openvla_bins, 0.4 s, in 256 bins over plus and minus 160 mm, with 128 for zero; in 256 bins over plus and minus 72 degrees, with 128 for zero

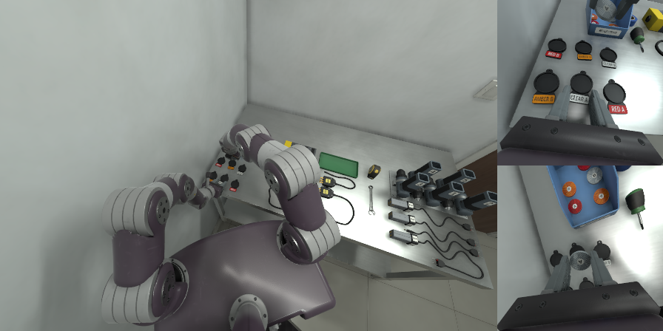R -76 -54 971, 4 22 97, 89 43 -13, 39. L -152 93 980, 31 -26 91, 91 35 -21, 37. Camera 893, 0 -54 -84

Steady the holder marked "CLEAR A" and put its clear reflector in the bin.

168 86 164 130 132 126 78 128 128 128 128 128 128 73
